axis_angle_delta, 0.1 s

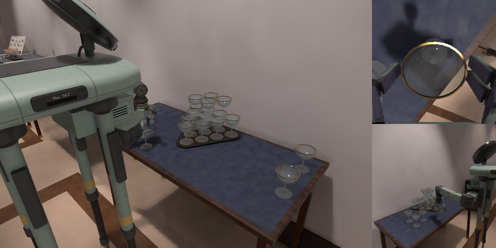R 492 248 97, 0 0 -100, -87 -49 0, 106. Base. Camera -186 -748 714, 64 63 -44, 69 -72 -3

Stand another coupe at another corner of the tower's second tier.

position: 0.0 0.0 -0.9; rotation: 0.49 -0.87 0.11 0.1; gripper: 7.9
